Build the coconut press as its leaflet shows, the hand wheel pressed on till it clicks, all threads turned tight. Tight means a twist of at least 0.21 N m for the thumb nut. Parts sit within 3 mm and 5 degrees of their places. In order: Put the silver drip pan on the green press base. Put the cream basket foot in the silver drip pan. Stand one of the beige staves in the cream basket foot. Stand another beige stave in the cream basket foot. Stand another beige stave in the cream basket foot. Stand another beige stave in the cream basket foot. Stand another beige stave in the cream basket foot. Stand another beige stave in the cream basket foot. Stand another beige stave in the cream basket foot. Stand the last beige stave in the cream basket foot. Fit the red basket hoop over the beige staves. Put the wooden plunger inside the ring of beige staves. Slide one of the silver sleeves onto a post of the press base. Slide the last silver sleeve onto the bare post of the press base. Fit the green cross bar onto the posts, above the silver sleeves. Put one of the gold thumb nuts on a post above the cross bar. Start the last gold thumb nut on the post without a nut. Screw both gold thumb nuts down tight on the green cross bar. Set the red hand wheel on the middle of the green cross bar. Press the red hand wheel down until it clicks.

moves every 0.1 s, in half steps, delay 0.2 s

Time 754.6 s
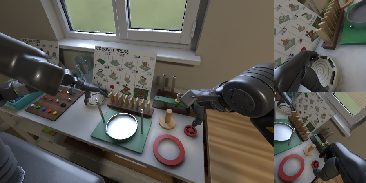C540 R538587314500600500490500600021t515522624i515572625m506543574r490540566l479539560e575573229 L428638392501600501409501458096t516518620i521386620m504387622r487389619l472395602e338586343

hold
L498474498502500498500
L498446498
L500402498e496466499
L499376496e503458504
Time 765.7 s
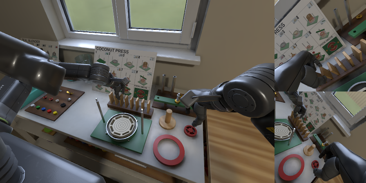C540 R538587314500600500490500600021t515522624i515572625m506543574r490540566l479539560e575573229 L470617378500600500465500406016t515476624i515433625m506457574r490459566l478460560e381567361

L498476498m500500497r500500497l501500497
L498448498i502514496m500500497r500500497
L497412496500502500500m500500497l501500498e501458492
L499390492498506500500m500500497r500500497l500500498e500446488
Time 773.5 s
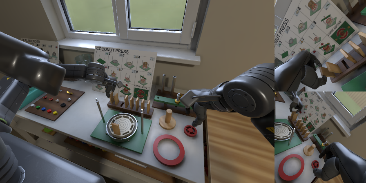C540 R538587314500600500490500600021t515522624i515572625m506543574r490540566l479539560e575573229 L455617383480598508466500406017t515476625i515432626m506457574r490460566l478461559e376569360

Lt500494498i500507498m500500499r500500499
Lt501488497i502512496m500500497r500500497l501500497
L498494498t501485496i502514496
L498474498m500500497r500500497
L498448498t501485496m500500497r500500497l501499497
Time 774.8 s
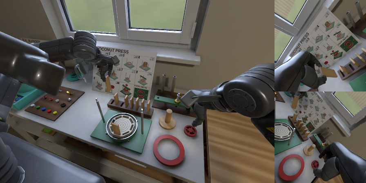C540 R538587314500600500490500600021t515522624i515572625m506543574r490540566l479539560e575573229 L456587375481598510466503406015t515475624i515433625m507456565r490459557l479460552e379553357

L515498374512498496500e540404458
L513502383512498496500e547404448
L509512410508498497500r500498499l500499500e545434461
L505528441504498497500e542474484
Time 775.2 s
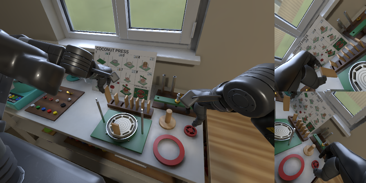C540 R538587314500600500490500600021t515522624i515572625m506543574r490540566l479539560e575573229 L460587348484597520467514407016t515475624i515433625m507455563r490458557l478459551e386534349

L503562467e543510506
L499590482500500500500
L499588490
L497564494
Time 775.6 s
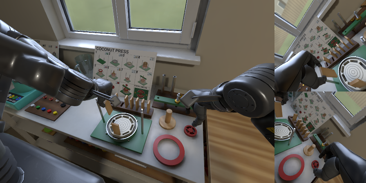C540 R538588314500600500490500600021t515522624i515572625m506543574r490540566l479539560e575574229 L461599342485597521468516407016t515475624i515433625m507455563r490457556l478458551e395534348

L497532496
L498508498
hold
hold
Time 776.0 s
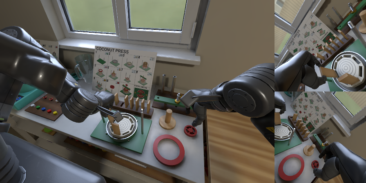C540 R538587314500600500490500600021t515522624i515572625m506543574r490540566l479539560e575573229 L461608342485597521468516407016t515475624i515433625m507455563r490457556l478458551e399538351

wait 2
L498500498502502498500
L495502497504504497500
L495506497
L498508498
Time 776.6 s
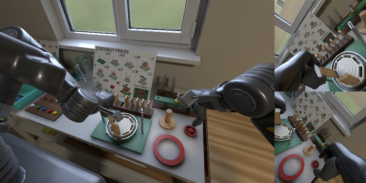C540 R538587314500600500490500600021t515522624i515572625m506543574r490540566l479539560e575573229 L461608342486596522467516407016t515475624i515433625m507455563r490457556l478458551e399539351

L496508499
L491504495
L491502497498500500500
L496502503494500501500
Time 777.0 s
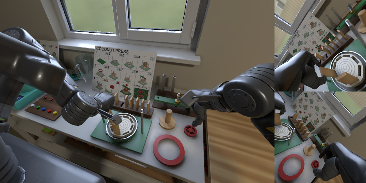C540 R538587314500600500490500600021t515522624i515572625m506543574r490540566l479539560e575573229 L460610341486596523466517407016t515475624i515433625m507455563r490457556l478458551e399539351

L501504508490500501500
L501504510488500502500
L501506508490500503500t500486496
L501506506492500503500
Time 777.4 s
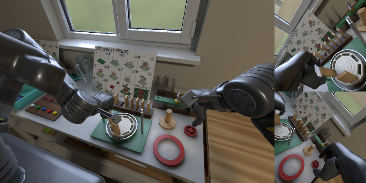C540 R538587314500600500490500600021t515522624i515572625m506543574r490540566l479539560e575573229 L460611342485597518466512407016t515475624i515433625m507455563r490457556l478458551e397541352

L503508506492500503500e498504502
L501508508492500501500
L501508506494500501500
L501506504494500501500
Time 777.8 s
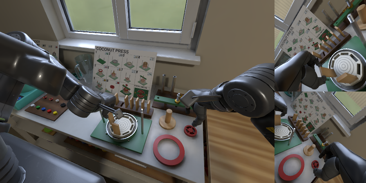C540 R538587314500600500490500600021t515522624i515572625m506543574r490540566l479539560e576574229 L461614344483598511466505406016t515475624i515433625m507455563r490457556l478458551e396543353

L500502502
hold
L498498498
hold
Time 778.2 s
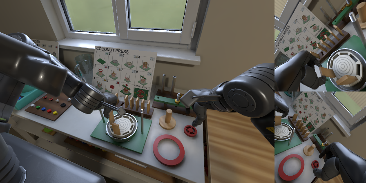C540 R538587314500600500490500600021t515522624i515572625m506543574r490540566l479539560e576574229 L462614344482598509466502406016t514475624i515433625m507455563r490457556l478458551e395544354

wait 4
L496498499t500492498i501508498
L496496499t500499500i500501500
Lt500501500i500499500
L498492500t500501500i500499500
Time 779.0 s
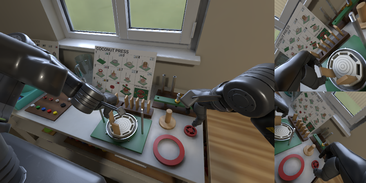C540 R538587314500600500490500600021t515522624i515572625m506543574r490540566l479539560e576574229 L461614344482598509466502406016t514476624i515433625m507455563r490457556l478458551e395544354

L498476500t500502500i500498500
L502456502t500502500i500498500
L520440509500500498500t500508500i500491500m500501504r500501502l500501502
L542434524497500494500m500501506r500502506l500501503
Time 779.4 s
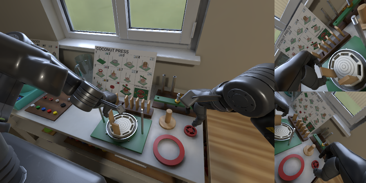C540 R538587314500600500490500600021t515522624i515572625m506543574r490540566l479539560e576574229 L462610345482598509466502406020t514478624i515430625m507455563r490457556l478458551e394542353

L569452542497500490500t501505500m500500506r500501504l501503504
L589478555494502487500m500500506r500502506l501501505e537514505
L598506560494502485500m500500505r500501505e550528509
L598520560494500485500m500500504l500500503e554536510
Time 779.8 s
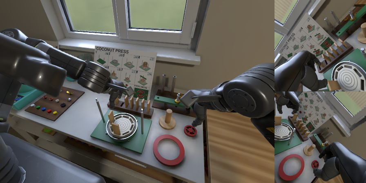C540 R538587314500600500490500600021t515522624i515572625m506543574r490540566l479539560e576574229 L476600353488599506466501406030t515484624i515422625m507456570r490459561l479461556e398541352

L593536557496500484500e562544509
L582544550496500486500r500500501l500500502e552548508
L554550534497500490500m500500501e540546508
L527544516e523530505
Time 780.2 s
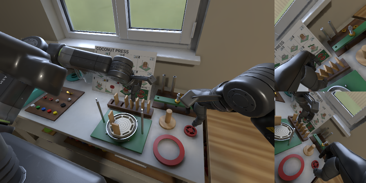C540 R538588314500600500490500600021t515522624i515572625m506543574r490540566l479539560e576574229 L496607364497600501466500406030t515485624i515422625m507456573r490460565l478461559e410550354

L507526503501500496500
hold
hold
hold
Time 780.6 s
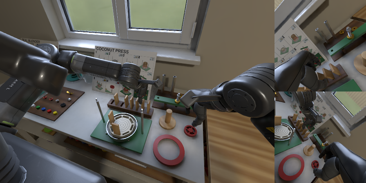C540 R538587314500600500490500600021t515522624i515572625m506543574r490540566l479539560e575574229 L500613367500600500466500406030t515485624i515422625m507456574r490460566l478461560e413553355

L500508500t500495500i501505500
L500514500
L500518500i500505500
L498516500t500496500i500505500
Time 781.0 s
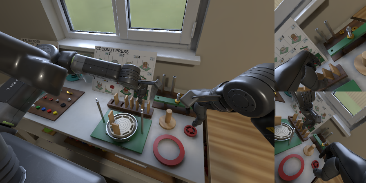C540 R538587314500600500490500600021t515522624i515572625m506543574r490540566l479539560e575574229 L500615367500600500466500406025t515481624i515426625m507456574r490460566l478461560e413554355

L498510498i500505500
Lt500497500i500505500
Lt500497500i500505500
Lt500496500i500505500
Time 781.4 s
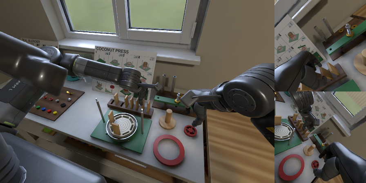C540 R538587314500600500490500600021t515522624i515572625m506543574r490540566l479539560e575574229 L500617367500600500466500406019t515478624i515431625m507456574r490460566l478461560e413556355

Lt500501500i500501500
Lt500495499i501506498m500500499r500500499l501500499
Lt501489498i502511497m500500497r500500497l501500497
L498494498t501485497i502513496
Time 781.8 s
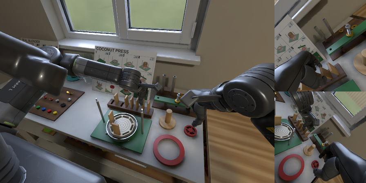C540 R538587314500600500490500600021t515522624i515572625m506543574r490540566l479539560e575574229 L500617367500600500466500406018t515478624i515433625m507456574r490460566l479461560e413556355

L498474498m500500497r500500497
L495450497t501485496i501513496m500500497r500500497l501500498
L487434484498500500500m500500497l501500498
L478432463494500501500t501486497m500500497r500500497l500500498e484460490
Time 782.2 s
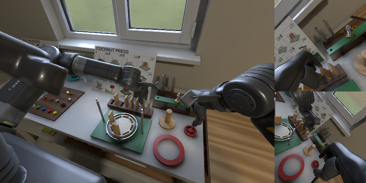C540 R538587314500600500490500600021t515522624i515572625m506543574r490540566l479539560e575574229 L500613367500600501465500406016t515476624i516434625m507456570r490460562l479461556e413554355

L464440433488500504500m500500497r500500497l500500498e478460489
L452450408485498506500e476462489
L449460406485496506500m500500497r500499497l500499498e480470491
L455472418486498504500e487478492
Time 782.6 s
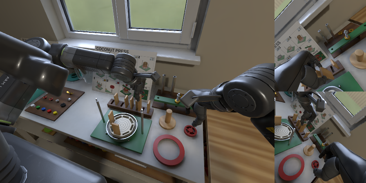C540 R538587314500600500490500600021t515522624i515572625m506543574r490540566l479539560e575574229 L493600354498600493466493406016t515476624i515434625m507456567r490460559l479460554e408545353

L467504440488498504500m500500497l500499498
L478536463
L489556481496500503500m500499498r499499499l500499499
L497554492
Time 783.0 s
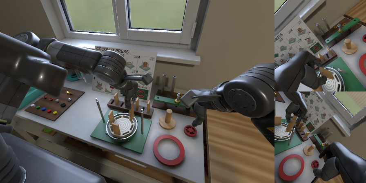C540 R538587314500600500490500600021t515522624i515572625m506543574r490540566l479539560e576574229 L486601340496599487468486406016t515476624i515434625m507456563r490459557l478459552e406544352

L497532496498500500500
L498510498r500498499
hold
hold
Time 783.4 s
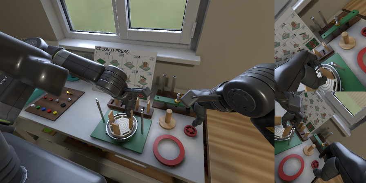C540 R538587314500600500490500600021t515522624i515572625m506543574r490540566l479539560e576574229 L486608340495599485468484407016t515476624i515434625m507455562r490458556l478458551e407548354

hold
L498500498
L496502499
L496504499
L498506500
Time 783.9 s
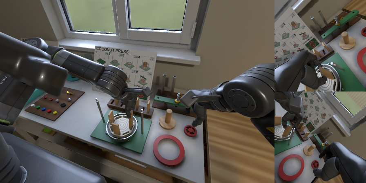C540 R538587314500600500490500600021t515522624i515572625m506543574r490540566l479539560e576574229 L486609339495599485468484407016t515476624i515434625m507455562r490457555l478458551e407548354

L502504500
L504502501502502500500
L502502498506502497500
L497502492510500497500
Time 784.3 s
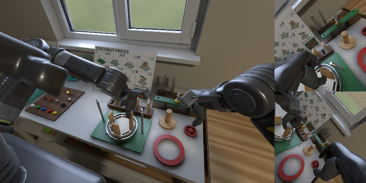C540 R538587314500600500490500600021t515522624i515572625m506543574r490540566l479539560e576574229 L487610340495599486467485407016t515476624i515434625m507455562r490457555l478458551e408549354

L494504489512500496500
L494506489510500497500
L495508491508500497500
L495506493508500497500e505492495
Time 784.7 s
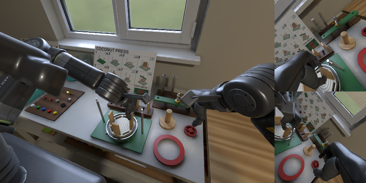C540 R538587314500600500490500600021t515522624i515572625m506543574r490540566l479539560e576574229 L486612338497600492467492406016t515476624i515434625m507455562r490457555l478458551e409548353

L493506491508500497500
L493506491508500497500
L495506491508500497500
L495504495506500497500
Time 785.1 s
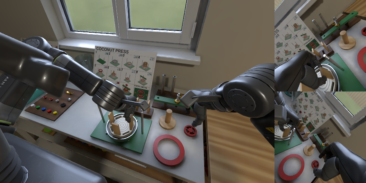C540 R538587314500600500490500600021t515522624i515572625m506543574r490540566l479539560e576574230 L485614337500600498467499406016t515476624i515434625m507455562r490457555l478458551e410547353

hold
hold
hold
hold
hold
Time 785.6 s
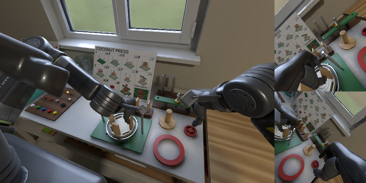C540 R538587314500600500490500600021t515522624i515572625m506543574r490540566l479539560e576574230 L485614336501600500467500406016t515476624i515434625m507455562r490457555l478458551e410547352

L498500498
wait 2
Lt501488497i502511497
L496498499t500495499i501505499
Lt500501500i500499500
L498494500
L498474500t500502500i500499500
L499450504t500502500i500498500
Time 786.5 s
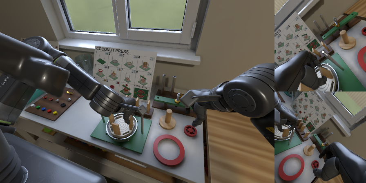C540 R538587314500600500490500600021t515522624i515572625m506543574r490540566l479539560e576574230 L485614336501600500467500406019t515477624i515432625m507455562r490457555l478458551e410547353

L498434527t500504500i500495500m500500501
L496436555t500507500i500491500m500501505r500501502l500501504
L496466592i500492500m500501506r500502506l500501503e459500508
L498500618500502502500t500503500m499500506r500502504l501502506
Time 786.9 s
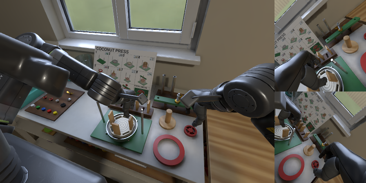C540 R538587314500600500490500600021t515522624i515572625m506543574r490540566l479539560e576574230 L485603342501600500467500406025t515481624i515427625m507455564r490457556l478459552e405543352

L496530622t500501500i500498500m499500506r500502506l501501504
L495546612i500499500m500500505r500501505l500500503
L496550578m500501504l500500502
L498546541e498528510
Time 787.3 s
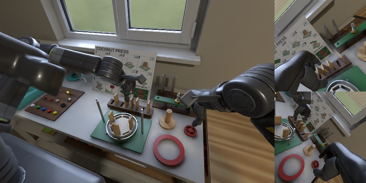C540 R538588314500600500490500600021t515522624i515572625m506543574r490540566l479539560e575574229 L485607367499600500466499406031t515485624i515422625m506456572r490460563l478460558e398550356

L498528514r500500502e503512504
L498510502r500500501l501500501
hold
hold
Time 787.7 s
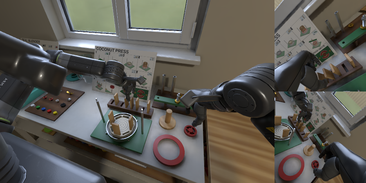C540 R538587314500600500490500600021t515522624i515572625m506543574r490540566l479539560e575573229 L485613372499600500466500406030t515485624i515422625m506457574r490460566l478461559e397553358

L498514498t500497500i500503500
L500526498500502498500t500495500i500505500
L500522498
L498506498t500496500i500504500
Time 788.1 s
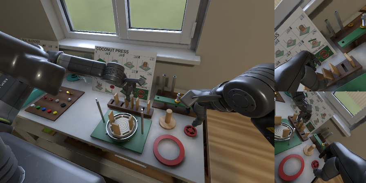C540 R538587314500600500490500600021t515522624i515572625m506543574r490540566l479539560e575573229 L485616372500600500465500406027t515483624i515424625m506457574r490460566l479460559e398555358

Lt500496500i500504500
Li500504500
Lt500496500i500504500
Lt500496500i500504500
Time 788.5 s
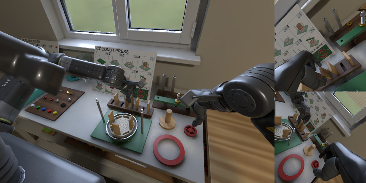C540 R538587314500600500490500600021t515522624i515572625m506543574r490540566l479539560e575573229 L485618372500600500465500406020t515478624i515429625m506457574r490460566l479460559e398556358

Lt500496500i500504500
Lt500501500i500502500
Lt500496499i500505499
L498494498t501490498i501510498m500500497r500500497l500500498
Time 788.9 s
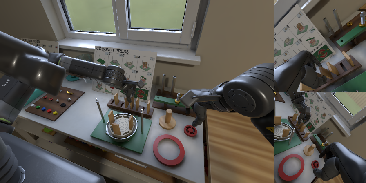C540 R538587314500600500490500600021t515522624i515572625m506543574r490540566l479539560e575573229 L485618372500600500465500406017t515476625i515431626m506457574r490460566l479460559e398556358

L498476498t501485496i502513496
L495454497500504500500m500500497r500500497l501500497
L492442489502522500500t501485496i502514496m500500497r500500497
L487442480504544497500t501486497m500500497r500500497l501500498e453478495
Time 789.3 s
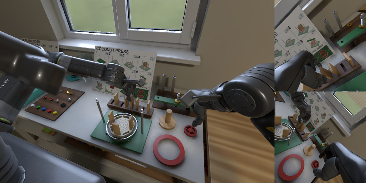C540 R538587314500600500490500600021t515522624i515572625m506543574r490540566l479539560e575573229 L485613372500600500464500407015t515474624i516433625m506457571r490460563l479460557e397554358

L482452472506560497500m500500497r500500497l500500498
L481464468505568495500m500500497r500500497l500500498
L481472466505572493500
L479478467503574493500m500500497r500499497l500499498
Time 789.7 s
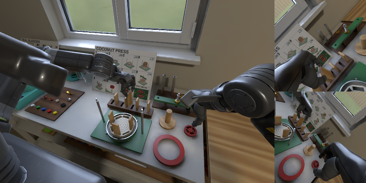C540 R538587314500600500490500600021t515522624i515572625m506543574r490540566l479539560e576574229 L482602366503600503426505432015t515474624i516433625m506457567r490460559l479460554e384552357

L479480467503574493500e445530500
L481482466503574491500e453530499
L481488466501574492500m500499498r499499499l500499498e464544503
L479494469499574492500e479554507
